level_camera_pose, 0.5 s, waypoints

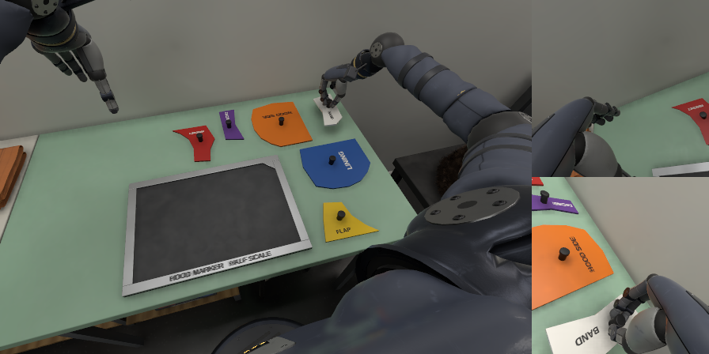R 194 502 653, 0 100 0, -68 0 73, 7, tips 15 35 124, 23 57 125, 6 57 125, -10 41 57, -22 41 51. L -291 283 406, 0 100 0, 53 0 -85, 96, tips 15 12 123, 21 -106 124, 4 -106 125, -13 -107 122, -28 -104 102. Camera 562, 0 81 59, 100 0 0
R549626413500600500432500573007t500500500i500500500m500500500r500500500l500500500 L427571351500600500553500415096t500500500i500500500m500500500r500500500l500500500

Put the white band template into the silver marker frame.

R529621393498600502404498528000t500509498i499496499m500494498r499502499l501500500
